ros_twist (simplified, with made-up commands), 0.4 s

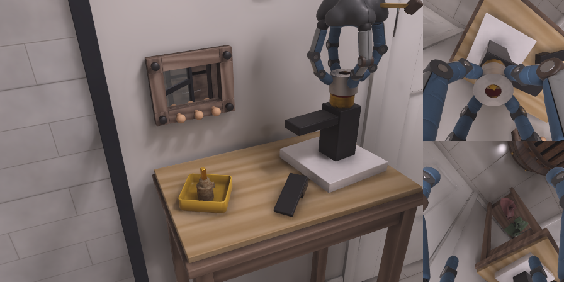R 496 -89 167, 0 0 -100, 0 100 0, 195, tips 0 -110 179, 109 0 179, 0 109 179, -109 0 179. L 640 222 233, 1 -1 -100, -93 36 -1, 53, tips 0 36 178, 36 0 178, 0 -36 178, -36 0 178. Base. Camera 112 815 485, 79 -39 -46, -48 -88 -7

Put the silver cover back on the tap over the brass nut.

right_twist: {linear: {x: 0.000, y: 0.000, z: 0.000}, angular: {x: 0.00, y: 0.00, z: 0.00}}
right_gripper: {position: 0.195}
right_thumb: {thumb_x: 0.000, thumb_y: 0.000, thumb_z: 0.000}
right_index: {index_x: 0.000, index_y: 0.000, index_z: 0.000}
right_middle: {middle_x: 0.000, middle_y: 0.000, middle_z: 0.000}
right_ring: {ring_x: 0.000, ring_y: 0.000, ring_z: 0.000}
left_twist: {linear: {x: 0.000, y: 0.001, z: -0.010}, angular: {x: 0.02, y: 0.00, z: 0.02}}
left_gripper: {position: 0.038}
left_thumb: {thumb_x: 0.000, thumb_y: 0.000, thumb_z: 0.000}
left_index: {index_x: 0.000, index_y: 0.000, index_z: 0.000}
left_middle: {middle_x: 0.000, middle_y: 0.000, middle_z: 0.000}
left_ring: {ring_x: 0.000, ring_y: 0.000, ring_z: 0.000}
cmd_vel: {linear: {x: 0.000, y: 0.000}, angular: {z: 0.000}}
